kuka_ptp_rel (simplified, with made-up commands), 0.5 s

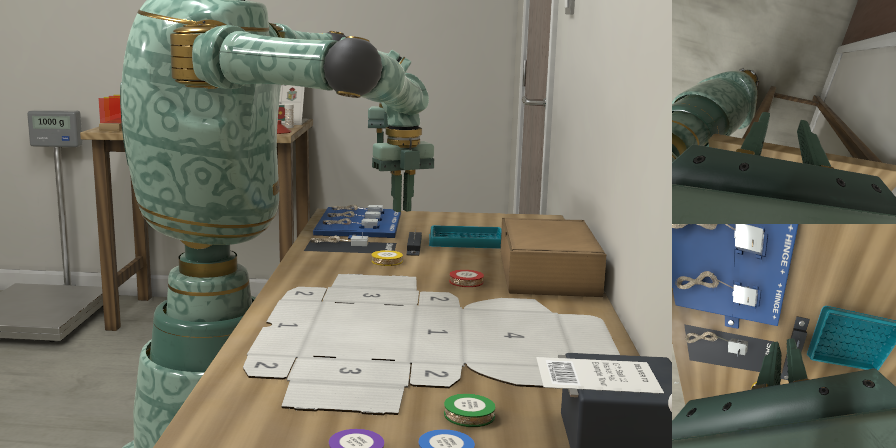R joints 98 30 -105 111 -123 91 -60, 425 -100 890, -1 0 -100, 90 43 0, 10. L joints 92 71 -94 129 113 -100 -1, 375 294 917, -1 -1 -100, 100 -1 0, 40. Torso joints 302. Base. Camera 517 -1730 1252, -13 96 -24, 99 13 0

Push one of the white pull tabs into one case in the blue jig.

R: PTP_REL {A1 -4.31, A2 1.77, A3 1.77, A4 -5.19, A5 -2.43, A6 -0.29, A7 16.32}
